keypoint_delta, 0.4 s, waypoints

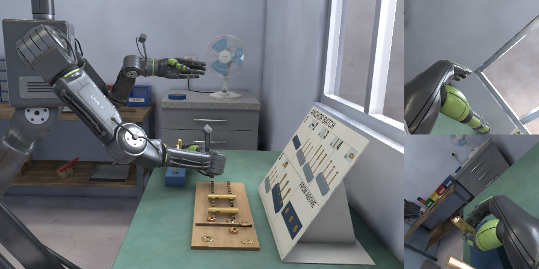R -70 371 1345, -85 14 51, 51 0 86, 12, tips 15 33 124, 23 60 124, 6 60 126, -10 43 56, -22 42 51. L -24 86 1423, 87 10 -48, -49 5 -87, 96, tips 15 12 123, 21 -106 124, 4 -106 125, -13 -107 122, -28 -104 102. Base. Camera 441, 0 23 97, 100 -2 0

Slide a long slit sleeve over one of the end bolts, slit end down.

R500506500505499511494499491t502520493i499491497m499489495r500499501l501499500 L500500500500500499500500499 B500500500
